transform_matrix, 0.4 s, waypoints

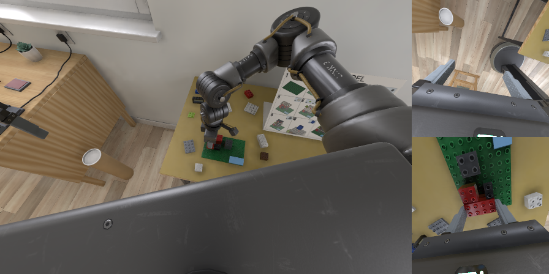R 390 -99 49, 0 0 -100, -91 42 0, 63. L 382 406 321, 0 0 -100, -33 -94 0, 110. Camera 112 -13 628, 45 -10 -89, -21 -98 0
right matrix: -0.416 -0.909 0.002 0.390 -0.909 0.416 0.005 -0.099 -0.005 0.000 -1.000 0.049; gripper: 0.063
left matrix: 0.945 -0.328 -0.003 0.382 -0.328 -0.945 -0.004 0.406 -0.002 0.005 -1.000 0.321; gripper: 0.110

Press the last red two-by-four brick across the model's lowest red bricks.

right matrix: -0.415 -0.910 0.001 0.390 -0.910 0.415 0.005 -0.099 -0.005 0.001 -1.000 0.038; gripper: 0.048
left matrix: 0.945 -0.328 -0.004 0.383 -0.328 -0.944 -0.004 0.406 -0.003 0.005 -1.000 0.321
